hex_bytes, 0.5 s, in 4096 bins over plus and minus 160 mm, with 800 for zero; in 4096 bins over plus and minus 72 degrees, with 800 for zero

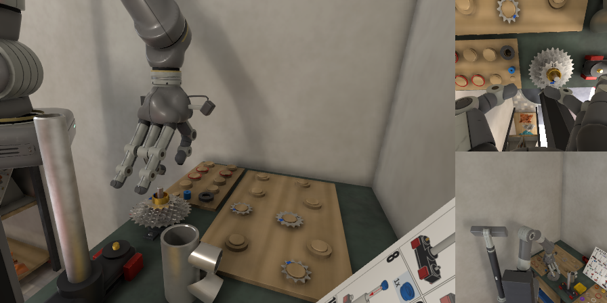R -119 206 503, 1 100 0, -39 0 -92, 48, tips 0 -37 158, 30 125 157, 0 34 161, -30 120 161. Camera 320, 1 31 95, 100 -4 0

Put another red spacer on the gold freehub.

6B72BD9A58007F49F0B5F8008088008007FC7F28007F37FF800803808
